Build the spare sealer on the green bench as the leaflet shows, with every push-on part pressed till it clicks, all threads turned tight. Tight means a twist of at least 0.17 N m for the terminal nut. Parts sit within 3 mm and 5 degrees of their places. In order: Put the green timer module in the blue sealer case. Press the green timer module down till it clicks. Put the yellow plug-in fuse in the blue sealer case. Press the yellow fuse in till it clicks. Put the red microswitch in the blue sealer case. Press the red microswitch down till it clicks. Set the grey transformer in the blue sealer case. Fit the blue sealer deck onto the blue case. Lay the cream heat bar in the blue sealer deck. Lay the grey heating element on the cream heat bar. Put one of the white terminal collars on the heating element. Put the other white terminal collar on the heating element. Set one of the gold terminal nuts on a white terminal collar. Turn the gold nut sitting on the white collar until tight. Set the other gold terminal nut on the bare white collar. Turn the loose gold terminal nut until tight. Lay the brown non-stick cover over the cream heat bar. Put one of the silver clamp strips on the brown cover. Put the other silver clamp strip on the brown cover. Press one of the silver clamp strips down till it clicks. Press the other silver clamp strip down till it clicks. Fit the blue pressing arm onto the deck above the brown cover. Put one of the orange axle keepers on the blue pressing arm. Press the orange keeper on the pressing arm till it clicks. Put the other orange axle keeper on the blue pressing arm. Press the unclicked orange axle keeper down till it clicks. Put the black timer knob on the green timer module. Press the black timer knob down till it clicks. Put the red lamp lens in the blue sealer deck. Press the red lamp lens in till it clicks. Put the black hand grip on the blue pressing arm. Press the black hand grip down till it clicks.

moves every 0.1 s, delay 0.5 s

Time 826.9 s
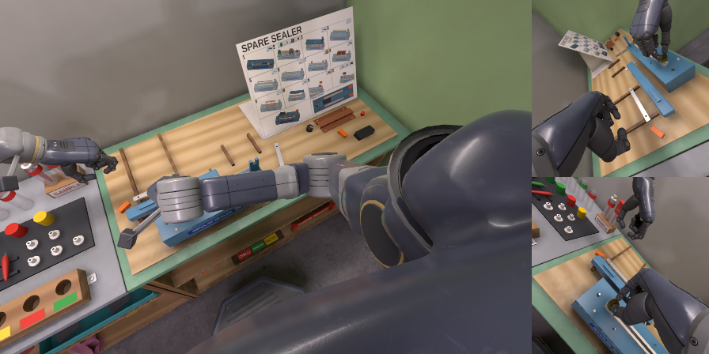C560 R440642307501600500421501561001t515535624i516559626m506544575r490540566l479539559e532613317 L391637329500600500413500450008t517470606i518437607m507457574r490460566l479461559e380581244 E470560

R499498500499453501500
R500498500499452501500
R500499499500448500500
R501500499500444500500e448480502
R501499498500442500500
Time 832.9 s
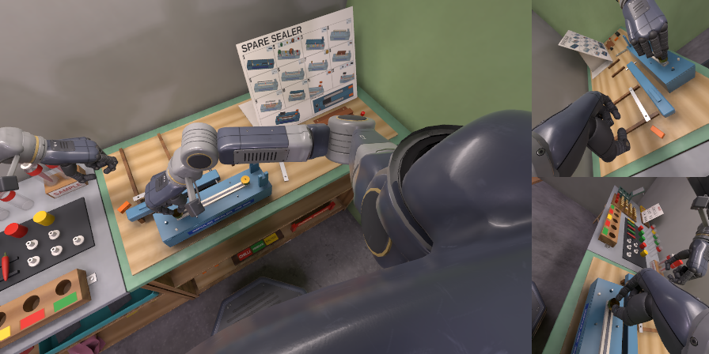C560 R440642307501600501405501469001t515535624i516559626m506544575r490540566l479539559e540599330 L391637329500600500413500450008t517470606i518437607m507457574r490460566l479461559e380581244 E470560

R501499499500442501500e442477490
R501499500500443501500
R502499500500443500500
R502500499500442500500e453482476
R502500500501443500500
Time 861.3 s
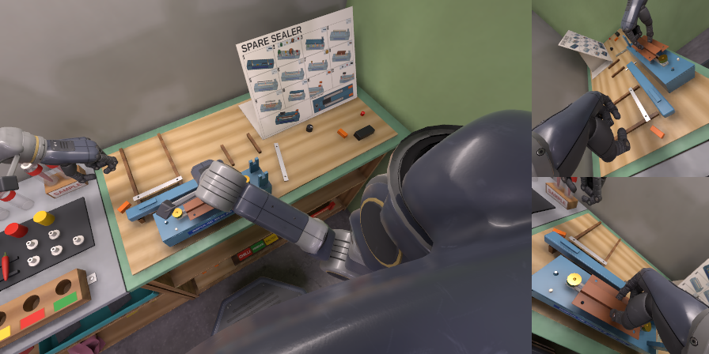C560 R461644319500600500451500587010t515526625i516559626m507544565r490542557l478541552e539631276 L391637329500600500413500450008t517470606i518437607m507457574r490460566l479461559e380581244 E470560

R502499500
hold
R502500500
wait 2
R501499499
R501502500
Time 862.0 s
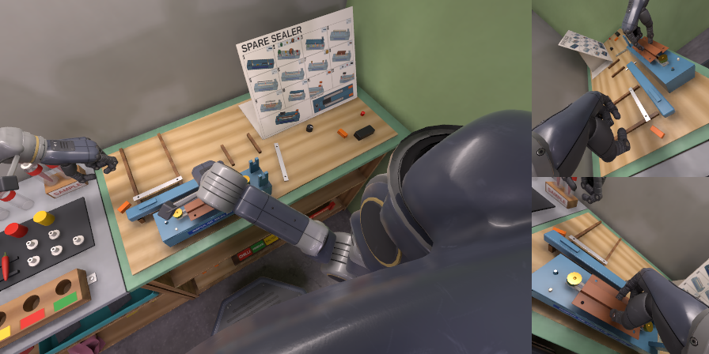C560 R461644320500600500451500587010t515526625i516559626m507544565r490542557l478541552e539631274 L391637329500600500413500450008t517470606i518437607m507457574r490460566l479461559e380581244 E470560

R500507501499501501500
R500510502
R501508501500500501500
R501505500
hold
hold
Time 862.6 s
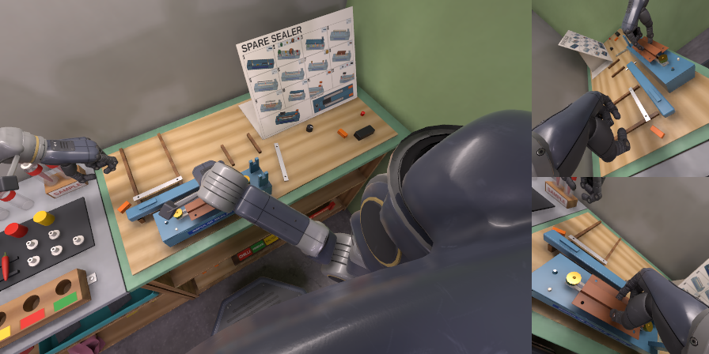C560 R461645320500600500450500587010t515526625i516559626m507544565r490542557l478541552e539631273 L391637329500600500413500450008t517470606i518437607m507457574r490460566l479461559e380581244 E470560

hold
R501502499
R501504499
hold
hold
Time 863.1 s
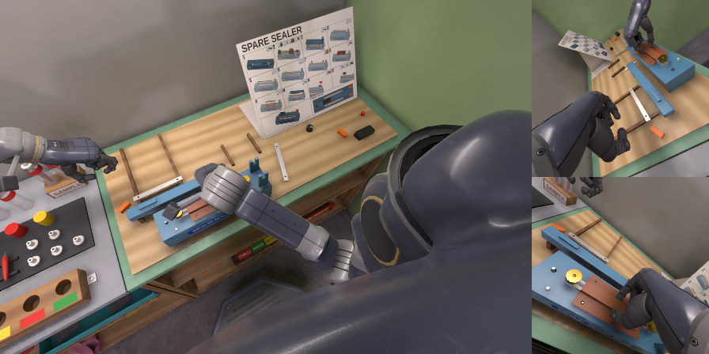C560 R461648320499600500451500587010t515526625i516559626m507544565r490542557l478541552e540631270 L391637329500600500413500450008t517470606i518437607m507457574r490460566l479461559e380581244 E470560

R501500500
hold
Rt501507499i501494499 L502499497
R501499499t500502500i500498500 L508499487
R501498499t500499500i500501500 L516499475
Rt500498500i500502500 L521499464e492509463
R501497499t500497499i500503499 L525499458e493507458
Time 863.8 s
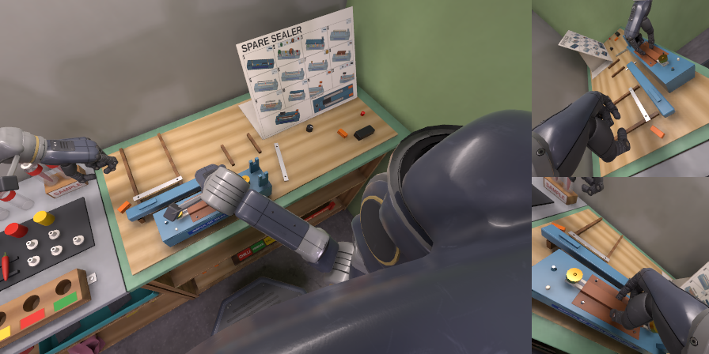C560 R461650320499600499451500587010t515526625i516559626m507544565r490542557l478541552e540631269 L391637329500600500413500450008t517470606i518437607m507457574r490460566l479461559e380581244 E470560

R501489499t500496500i499504500 L526499457
R500481500t500496500i499508500m500499503r500499504l500500502 L527500457
R491481503t501500500m500498504l500499503 L527500457e502508460
R481485506t500502500m500500507 L526499457e504505461
R469491509r500500502l501497504e479487555 L526499457e507505461
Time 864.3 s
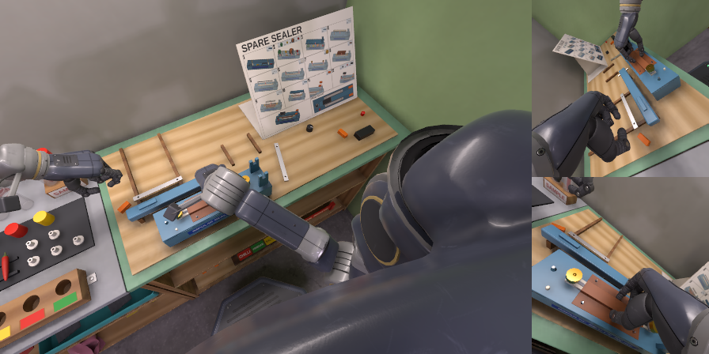C560 R461649320499600499451500587013t515524625i516561626m507544565r490542557l478541552e540631269 L398637317500600500413500450008t517470606i518437607m507457574r490460566l479461559e377584233 E470560

R459495512m499501504r500500502l501498503 L526500457e509505461
R455498513500500500500l501499503 L526500457e511504462
R455500512i500500499m500500502r500500502 L525499459e513503463
R457507512500500500500m500500502r500500502l500500502 L522499465e513501469
R461514511 L517499474
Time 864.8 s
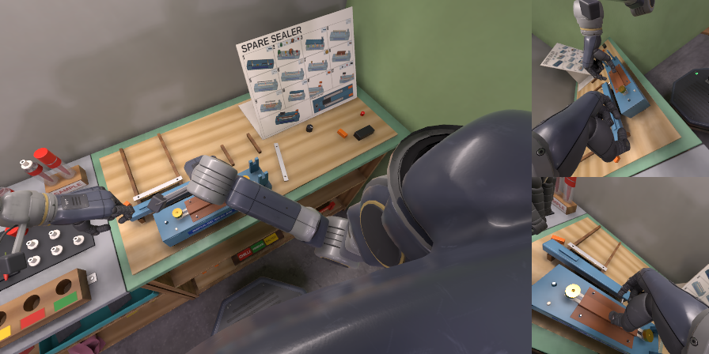C560 R455641322499600500451500587018t515523625i515569626m507543570r490541561l478540555e536630283 L412637294500600500414500450008t517470606i518437607m507457574r490460566l479461559e377588210 E470560

R465520510r500500502 L509499487
R469523510501499500500r500499501 L503500496
R475522508r500499501l500501501
R482518505
R492511502
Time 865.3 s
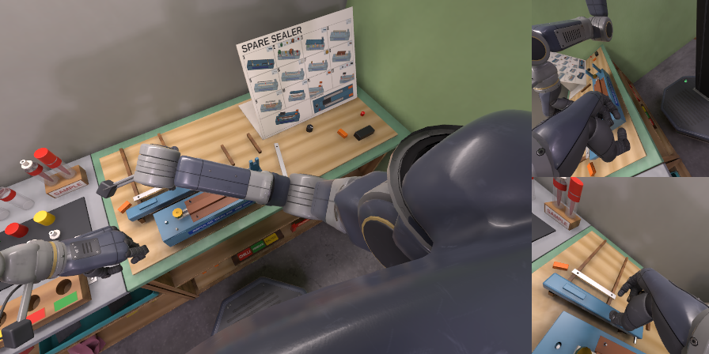C560 R430643330500600500451501587018t515524625i515570625m506543574r490541564l479539559e519620305 L424637273500600500413500450008t517470606i518437607m507457574r490460566l479461559e384590189 E470560

R499503501
R502500500500500501500
L502499500
hold
hold
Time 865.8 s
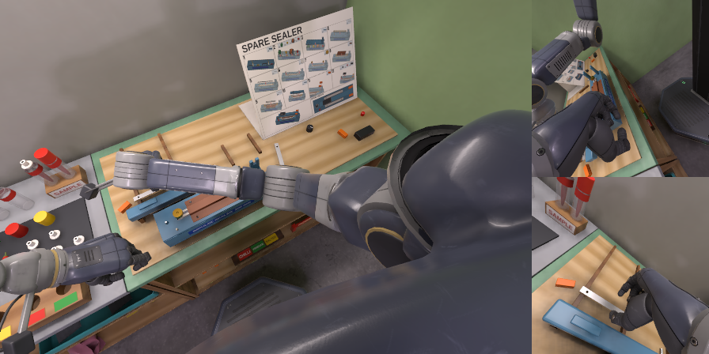C560 R416653334501600500451501587018t515524625i515570625m506543574r490540566l478539560e508614307 L426637270500600500413500450008t517470606i518437607m507457574r490460566l479461559e386590185 E470560

R501507500t500505499i500496500
R502514501
R502515501t500505500i500496500
R502513501t500503500m500500499l501500499
R502511500t500506499i501494499m500500497r500500497l501500497
R501508499t500501500i500498500m500501500r499500500l501500500
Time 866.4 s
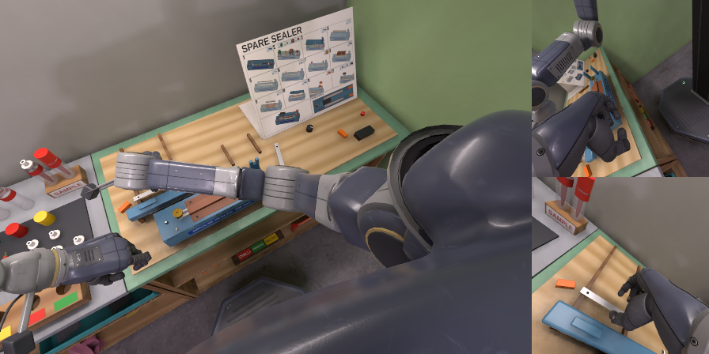C560 R416654334500600500451500587018t515524625i515570625m506543574r490540566l478539560e508614307 L426637270500600500413500450008t517470606i518437607m507457574r490460566l479461559e385590186 E470560

Rt500504499i500495499m500500499r500500499l500500499
Rt500497501i500502501m500500502r500500502l500500501
R502499500i500502500l500500501
hold
hold
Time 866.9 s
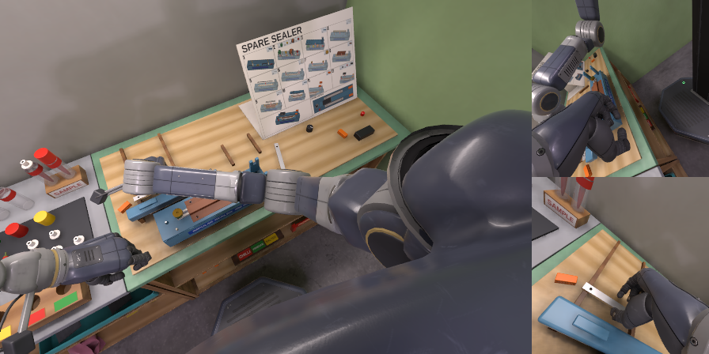C560 R416661334500600500451500587009t515530624i515565625m506543573r490540565l479539559e509615306 L426637271500600500413500450008t517470606i518437607m507457574r490460566l479461559e385590186 E470560

hold
Rt500506500i500497501
hold
Rt500506500i500496500
Rt500506500i501493500
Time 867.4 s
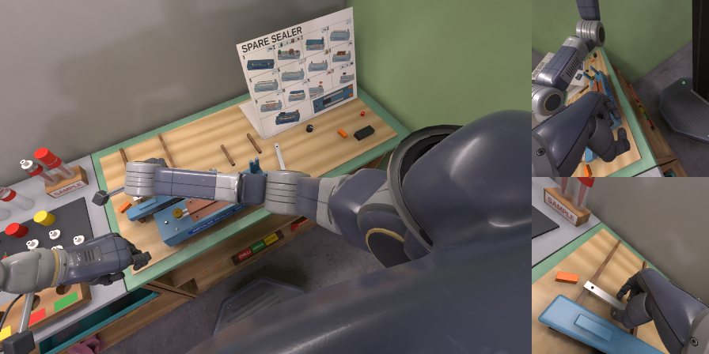C560 R416662334500600500450500587010t515529625i516565625m506544574r490540566l479539560e509616306 L426637271500600500413500450008t517470606i518437607m507457574r490460566l479461559e385590186 E470560

Rt500505500
Rt500503499i500497499
Rt500506497i500495497m500500497r500500498l500500498
Rr500500497
R498500504t500509498i501492498m500500497l500500497
R494499512m500500497r500500497
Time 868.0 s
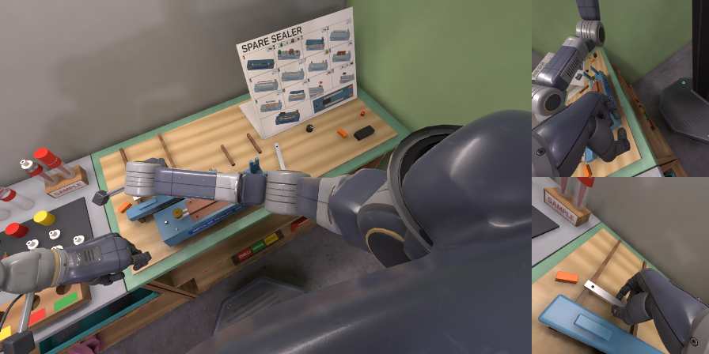C560 R416662334500600500450500587003t515535625i516561626m506544574r490540566l479539560e509616306 L426637271500600500413500450008t517470606i518437607m507457574r490460566l479461559e385590186 E470560

R491498517t501508499m500500497r500500497l501500498
R490499518m500500497l501501498
R493499514
R498499507m500500498r500501499l500501498
hold
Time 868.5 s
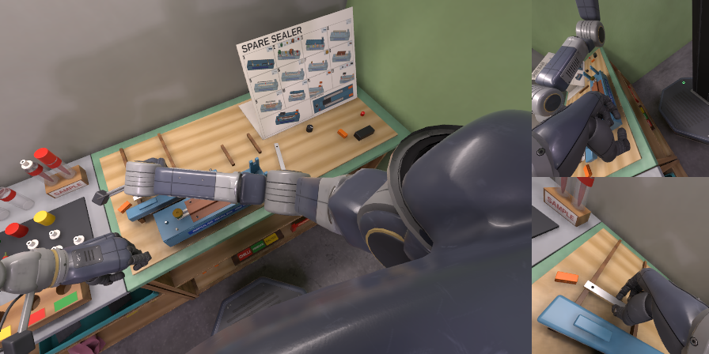C560 R416662335500600500451500587001t515535624i516560625m506544572r490540564l479539558e508615306 L426637271500600500413500450008t517470606i518437607m507457574r490460566l479461559e385590186 E470560

hold
Rt501504499i501496499
Rt500499500i500499500m500500501r500499500l500500501
Rt500498500i500501500
Rt500497500i500503500
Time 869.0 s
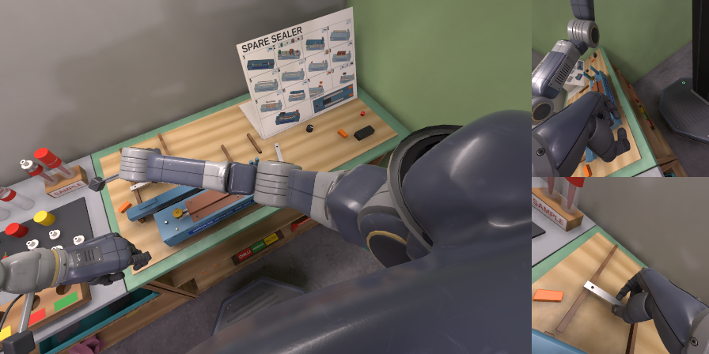C560 R412662343500600500450500587001t515535625i516560626m507544568r490540561l479540555e504611308 L426637270500600500413500450008t517470606i518437607m507457574r490460566l479461559e386590186 E470560

Rt500496500i499504500
Rt500493499i499506499m500500501r500500502l500500501
Rt500495499i499503499m500500502r500500503l501499503
Rt500498499r500501503l501498503
Rm500500502r500501503l501499503
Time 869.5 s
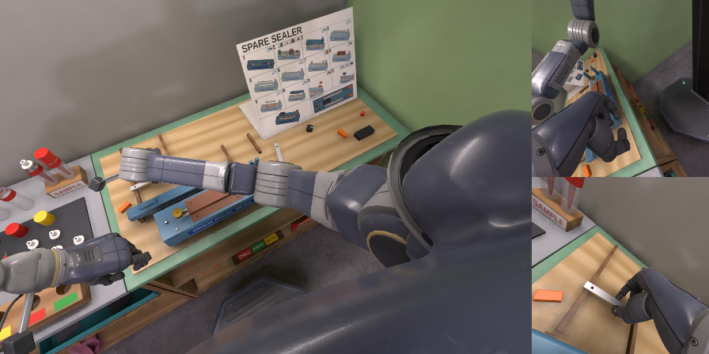C560 R412662343500600500450500587003t515534625i516561626m507544568r491540560l478541555e504611308 L426637270500600500413500450008t517470606i518437607m507457574r490460566l479461559e385590186 E470560

Ri500499500m500500502r500500502l500500502
Rr499500502
Rm499500502l500500501
R501495499m499500502
R501487499
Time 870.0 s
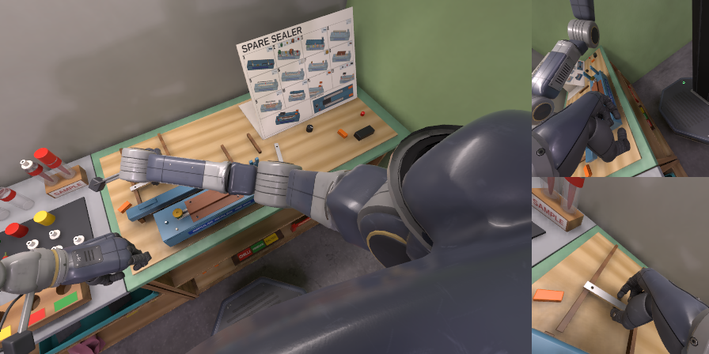C560 R412662343500600500450500587012t515528624i515566625m507544570r491540563l479539557e504611308 L426637270500600500413500450008t517470606i518437607m507457574r490460566l479461559e385590186 E470560

R501484500m500500502
R501490500
R501496500
hold
hold
Rt500499501i500502501
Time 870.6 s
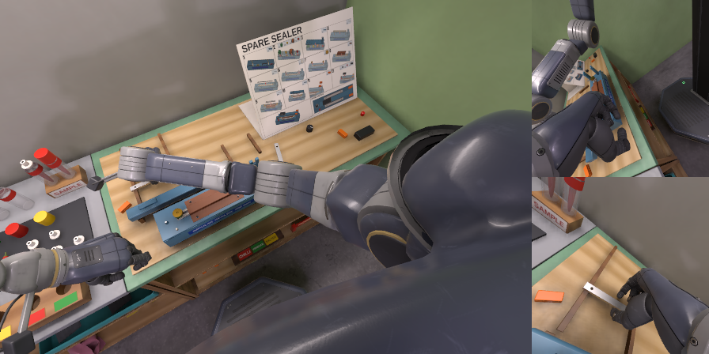C560 R411660342500600500450500587011t515528624i515565625m506544573r490540566l479539560e504611308 L426637270500600500413500450008t517470606i518437607m507457574r490460566l479461559e385590186 E470560

Rt500491502i499512502
Rt500477502i499526502
Rt500466499i500534498
Rt501468497i501529496
hold
Rt500491498
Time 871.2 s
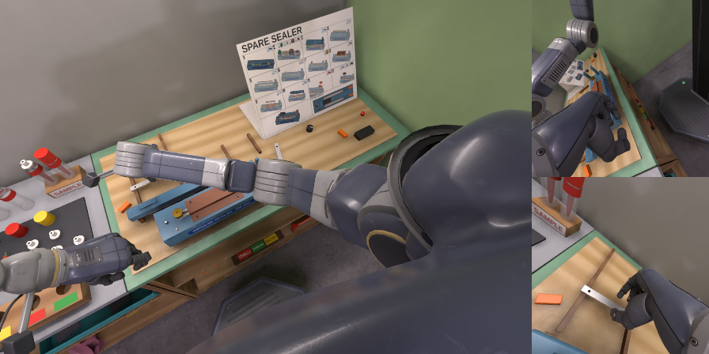C560 R411657343500600500450500587012t515527625i515566626m506544574r490540566l479539560e503610309 L426637270500600500413500450008t517470606i518437607m507457574r490460566l479461559e385590186 E470560

hold
hold
R502502501494500497500t500508502i500492502
R502505503489499494500t500512501i500488502
R500505503488499493500t500515500i500489501
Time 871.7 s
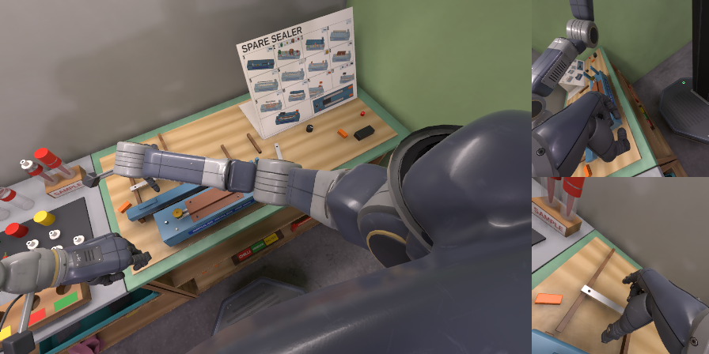C560 R411657343500600500450500587070t515489624i515605624m506544574r490540566l479539560e503610309 L426637270500600500413500450008t517470606i518437607m507457574r490460566l479461559e385590186 E470560

R500505502490499494500t500511497i500488495
R501502501494499497500t500509492i500489490
Rt501512484i501487483
Rt501510485i501489486
Rt501511489i501490492
Rt501511496i501490498
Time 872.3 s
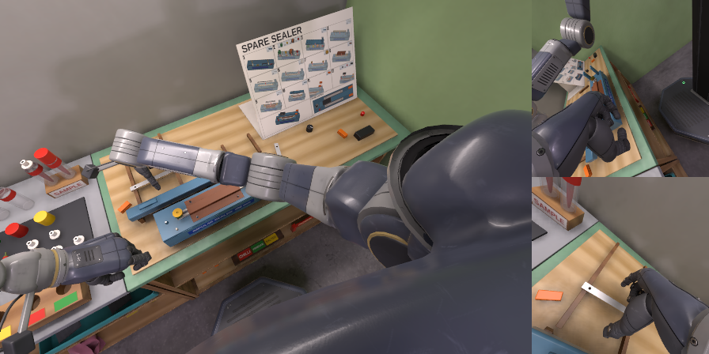C560 R412659343508599487450515585054t515500625i515594626m506544574r490540566l479539560e499606310 L426637270500600500413500450008t517470606i518437607m507457574r490460566l479461559e385590186 E470560

Rt501510499i501495500
Rt500503500i501495500
Ri500497500
hold
Rt500502500
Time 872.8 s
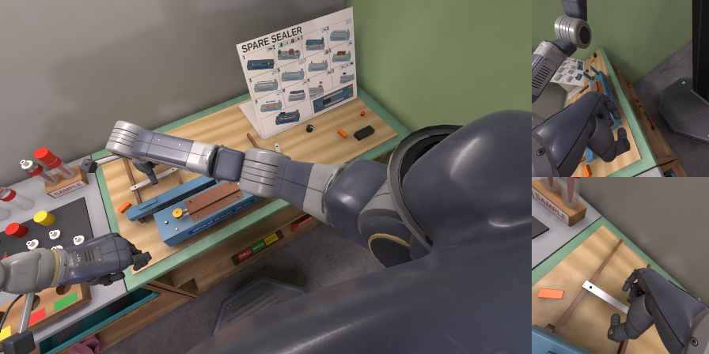C560 R412660343510598482450521584028t516516608i516575608m506544574r490540566l479539560e497604311 L426637270500600500413500450008t517470606i518437607m507457574r490460566l479461559e385590186 E470560

hold
Rt500502499i500497499m500500499r500500499l500500499
Ri500499499m500499500r500500501l500499500
R502503499t500502499i500497499m500500498r500500499l500500499
R502511499t501502500i500501500m500500501r500500501l500500501
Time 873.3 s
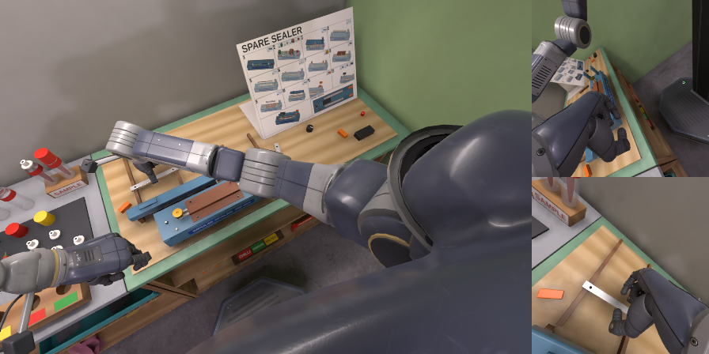C560 R412660343510598482450521584017t517523607i517567608m506544574r490540566l479539560e497604311 L426637270500600500413500450008t517470606i518437607m507457574r490460566l479461559e386590186 E470560

R501514499i500499500m500501500r500500499l500500499
R501512499i500501501m500500501r500500501l501500500
R501507500
hold
hold
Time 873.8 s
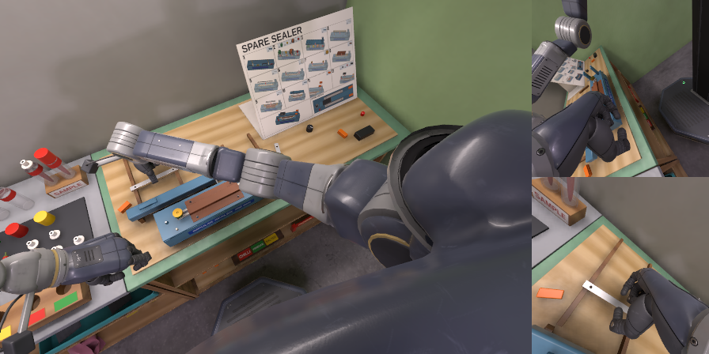C560 R412661343511598482450521584013t517526606i518565607m506543573r490540565l478539559e497605311 L426637270500600500413500450008t517470606i518437607m507457574r490460566l479461559e385590186 E470560

R501499499
hold
Rt500505500i501495500
hold
Ri500495500
Ri500495500
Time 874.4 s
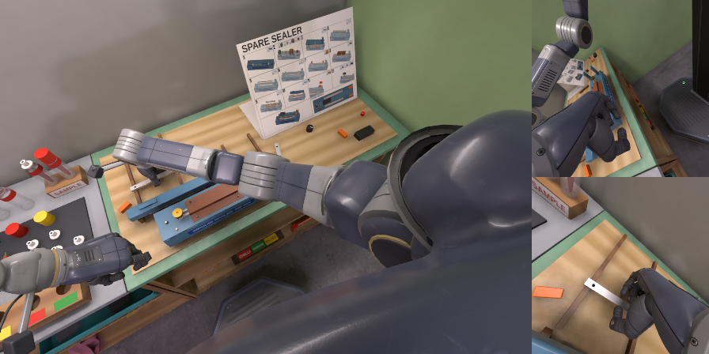C560 R412666343510598482450521584012t518528606i518566608m506543574r490540566l479539559e497605309 L426637270500600500413500450008t517470606i518437607m507457574r490460566l479461559e385590186 E470560

Rt500501500i500495500
Rt500502500i501495500
Rt500503500i501494500
Rt500500499i500498498
Rt500502498i500497497m500500498r500500497l500500498
Rm500500497
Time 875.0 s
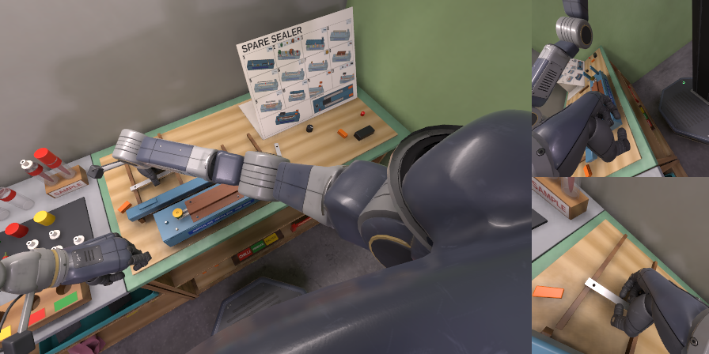C560 R412666343510598482450521584004t518533606i518560608m506543574r490540566l479539559e497605309 L426637270500600500413500450008t517470606i518437607m507457574r490460566l479461559e385590186 E470560

R502494499t501505498i501496498m500500497r500500497l500500497
R502486499t500504498m500500497r500500497e501497506
R507478498m500500497r500500497l501501498
R516472495
R527472491m500500497r500501498l500501498
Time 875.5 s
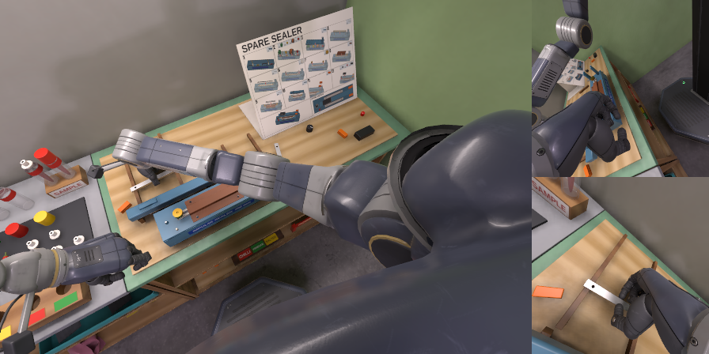C560 R412666343511598482450521584003t518532606i518558608m506543573r490540565l479539558e497605309 L426637270500600500413500450008t517470606i518437607m507457574r490460566l479461559e386590186 E470560

R535473488
R540478485
R543485484500501499500m500501499r500501499
R545491484
R545496483
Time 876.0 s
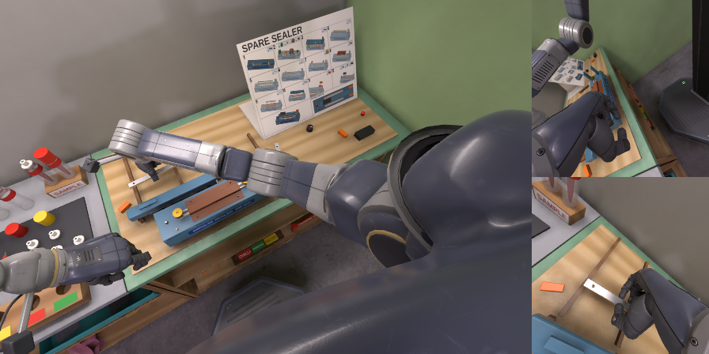C560 R416656341510598482450520584002t518533607i519558608m506543568r490540561l479540555e501606312 L426637270500600500413500450008t517470606i518437607m507457574r490460566l479461559e386590186 E470560

R545499483
R544502484e532518477
R539504486499501499500
R531505489
R521504493
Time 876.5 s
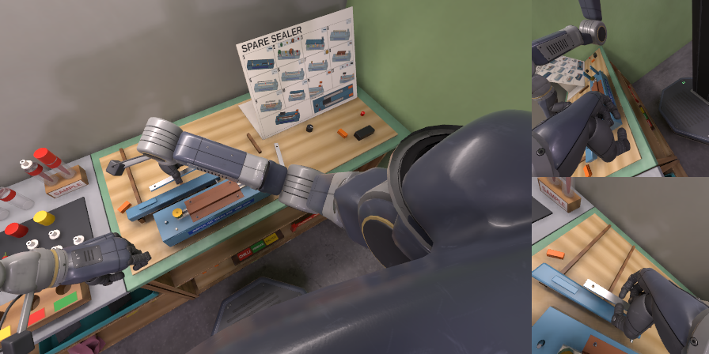C560 R438647333510598483451520585003t518533607i519558608m506544566r490541559l478540554e518617308 L426637270500600500413500450008t517470606i518437607m507457574r490460566l479461559e385590186 E470560

R510502497500500500500
hold
hold
hold
R500503499501502499500
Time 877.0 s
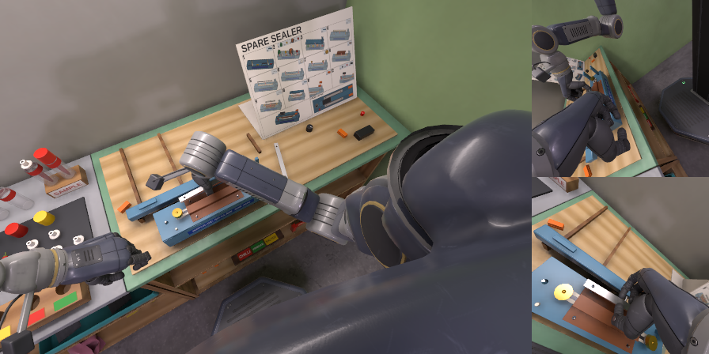C560 R458649326510598482452521585003t518533607i519558608m506544566r490541559l478540554e533627295 L425637271500600500413500450008t517470606i518437607m507457574r490460566l479461559e385590186 E470560

R500506499501504498500
R501507499
R501505500500501500500
R501503500
hold
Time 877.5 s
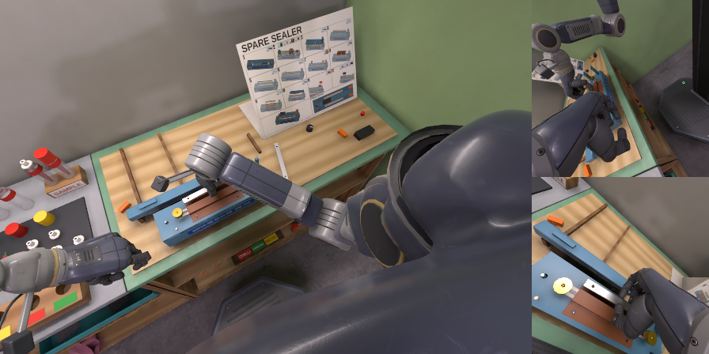C560 R459649326510598482452521585003t518533607i519558608m506544566r490541559l478540554e535628292 L425637271500600500413500450008t517470606i518437607m507457574r490460566l479461559e385590186 E470560

hold
hold
Rt500502499i500498499
Rt499500500i500499500
Rt500498500i500502500
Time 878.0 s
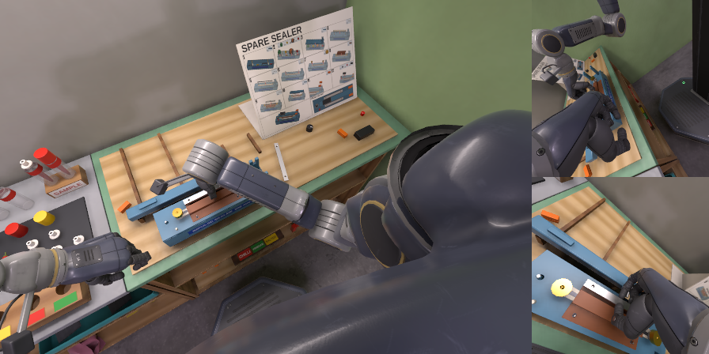C560 R459652326511598482456521587003t518533607i519558608m506544566r490541559l478540554e534628292 L425637271500600500413500450008t517470606i518437607m507457574r490460566l479461559e385590186 E470560

Rt500497500i500503500
Rt500495500i499506500
Ri499507500m500499504r500500502l500500502
Rt500498500m500500505r500500503
Rm500500506r500500504
Ri500500499m500500504l500500502
Rm500499503r500500502
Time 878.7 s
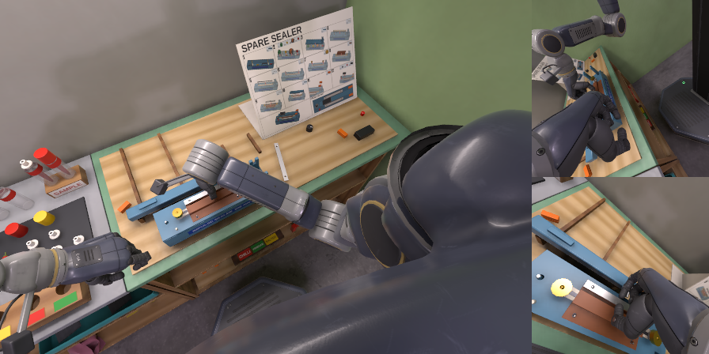C560 R459652326511598482456521587005t517532607i519559608m506544566r490541559l478540554e534628292 L425637271500600500413500450008t517470606i518437607m507457574r490460566l479461559e385590186 E470560

R503492501501499500500r500500502l500500502
R506479503501497500500m500500501
R515470509502490502500
R528466517504480504500r500499501l501500501
R538469524505473505500
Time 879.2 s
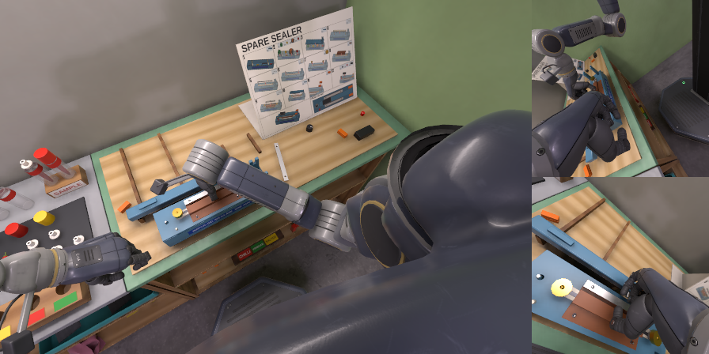C560 R459652326511598482456521587012t517528607i518566608m506544572r490541563l478540556e534628292 L425637271500600500413500450008t517470606i518437607m507457574r490460566l479461559e385590186 E470560

R543475527505470506500r500499501
R544484528505468507500l500499501e521500494
R544493529505467507500e520498498
R543505529504468507500
R541518527502470507500
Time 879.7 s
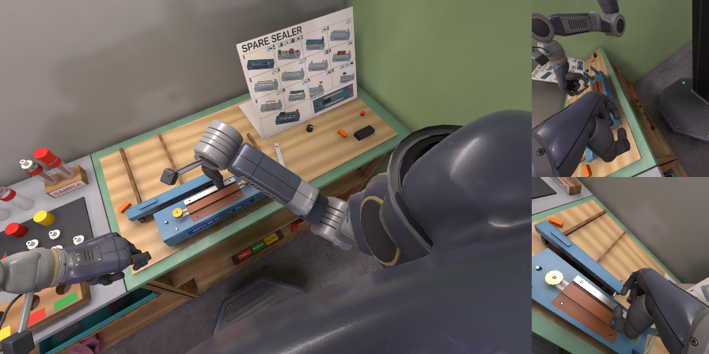C560 R465641330511599488441516579011t517528607i518566608m506543574r490541565l478540558e537628292 L426637271500600500413500450008t517470606i518437607m507457574r490460566l479461559e385590186 E470560

R537528524501473507500
R532535521501477507500
R527539518501481506500
R524540515500483504500
R520537513500485503500
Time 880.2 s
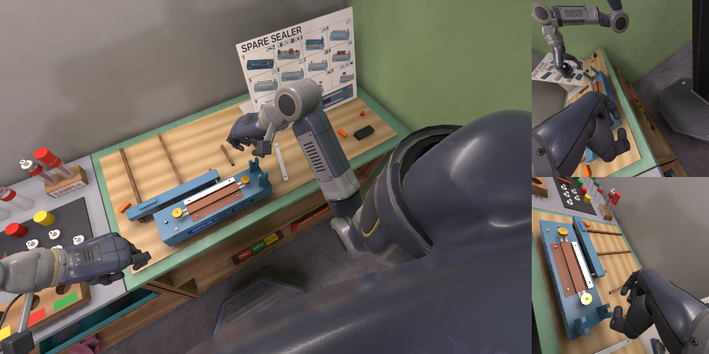C560 R488634346501600500406501534011t517528607i518566607m506543574r490540566l478539560e547628289 L425637271500600500413500450008t517470606i518437607m507457574r490460566l479461559e385590186 E470560

R516530510500488503500
R510520506500492502500
R505508502
R501501500
hold
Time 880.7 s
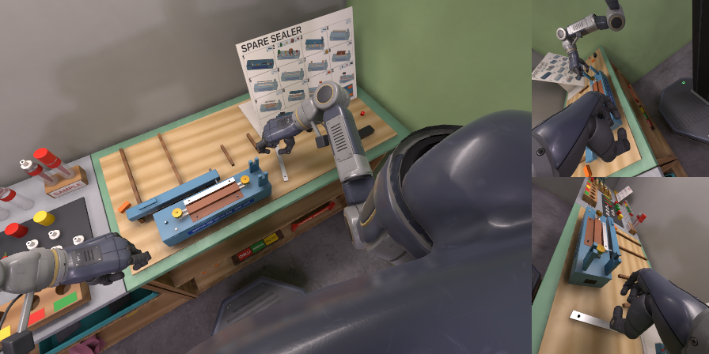C560 R504654357489599499401489493011t517528607i518566608m506543574r490540566l478539560e553626292 L425637271500600500413500450008t517470606i518437607m507457574r490460566l479461559e385590186 E470560

hold
hold
hold
R500500499
hold
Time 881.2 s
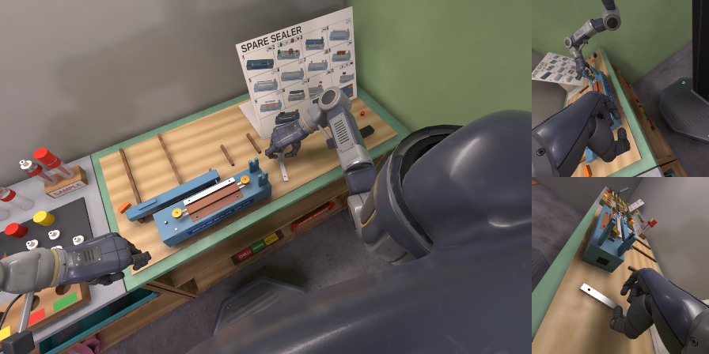C560 R509663360486599497403486481011t518528607i518566607m506543574r490540566l478539560e554623297 L425637270500600500413500450008t517470606i518437607m507457574r490460566l479461559e385590186 E470560

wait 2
R500507499t500499500i500501500
R500515499
R501515499
R501509499
R500504499
R500501499
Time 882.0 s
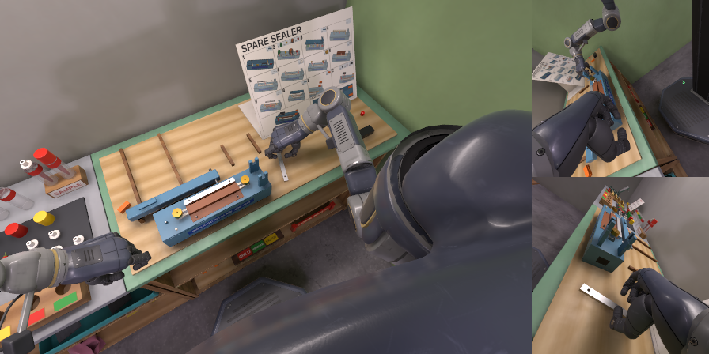C560 R509663360486599497403486481011t517528607i518566608m506543574r490540566l478539560e554623297 L425637271500600500413500450008t517470606i518437607m507457574r490460566l479461559e385590186 E470560

hold
hold
Rt500505500i500495500
hold
hold
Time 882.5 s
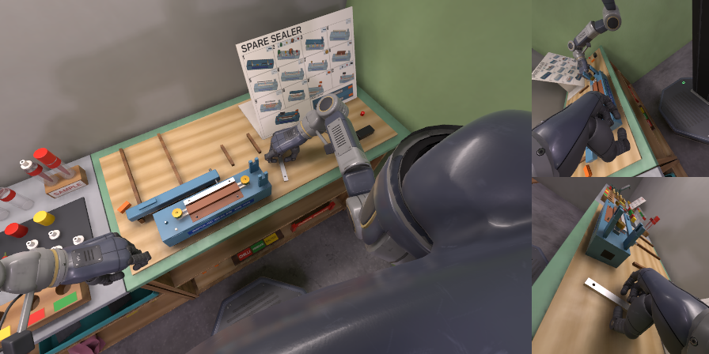C560 R508669360486599497403486481012t518527607i518567608m506543574r490540566l478539560e553624296 L425637271500600500413500450008t517470606i518437607m507457574r490460566l479461559e385590186 E470560

Rt500502500i501495500
Ri501495500
Rt500502500i501495500
Rt500503500i500495500
Rt500499499i500499499
Rt500502498i500497498m500500498r500500498l501500498
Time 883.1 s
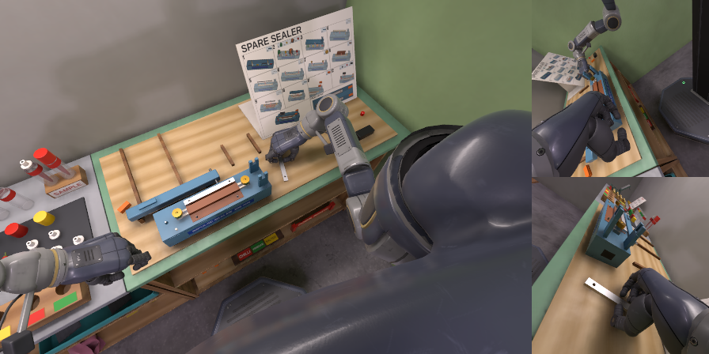C560 R508669360486599497403486481006t518532607i518562608m506543574r490540566l478539560e553624296 L425637271500600500413500450008t517470606i518437607m507457574r490460566l479461559e385590186 E470560

Rm500500497r500500497
R501495500t500504499m500500497l501500497
R501485500m500500497r500500497
R500472500m500500497r500500497l500500498
R500460499m500500497l500500498e506496506
R501451499e508493510
R501445499m500500498r500501498l500501498e507491514
